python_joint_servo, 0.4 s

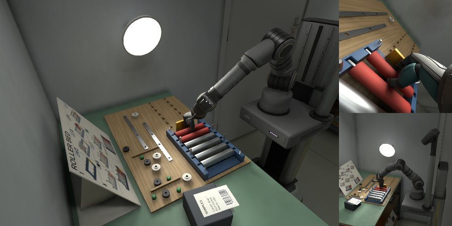R joints -24 37 -30 104 -24 45 106, 483 -100 42, 0 5 -100, 1 -100 -5, 14, tips 13 21 105, 12 57 106, 6 37 54. Torso joints 476. Base. Camera 902 542 647, -37 -74 -55, -88 47 -4
arm.servo_j([-0.422, 0.644, -0.520, 1.808, -0.420, 0.790, 1.858])
arm.gripper.move(0.014)
arm.move_thumb(0.013, 0.021, 0.105)
arm.move_index(0.012, 0.057, 0.106)
arm.move_middle(0.006, 0.037, 0.054)
torso.move(0.476)
base.move(0.000, 0.000, 0.000)

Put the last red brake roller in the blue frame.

arm.servo_j([-0.421, 0.649, -0.519, 1.808, -0.420, 0.786, 1.858])
arm.gripper.move(0.000)
arm.move_thumb(0.014, 0.041, 0.099)
arm.move_index(0.016, 0.036, 0.099)
arm.move_middle(0.006, 0.038, 0.053)
